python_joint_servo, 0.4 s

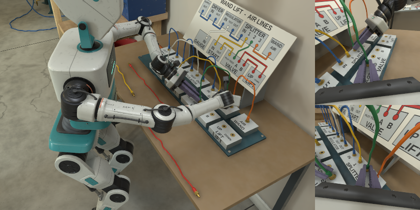R joints 79 5 -86 40 -57 46 -59, 665 100 869, 22 76 -61, 96 -27 1, 12. L joints 72 53 -95 126 -165 52 74, 531 103 867, 76 -35 -54, -43 -90 -1, 12. Torso joints 299. Base. Camera 345 -983 1783, -1 75 -67, 100 2 0
right.servo_j([1.375, 0.093, -1.509, 0.704, -0.986, 0.812, -1.032])
right.gripper.move(0.012)
left.servo_j([1.260, 0.919, -1.662, 2.198, -2.888, 0.909, 1.296])
left.gripper.move(0.012)
torso.move(0.299)
base.move(0.000, 0.000, 0.000)

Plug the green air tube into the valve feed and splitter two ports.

right.servo_j([1.358, 0.043, -1.511, 0.607, -0.986, 0.854, -1.074])
right.gripper.move(0.000)
left.servo_j([1.252, 0.905, -1.680, 2.162, -2.835, 0.903, 1.276])
left.gripper.move(0.000)
torso.move(0.297)
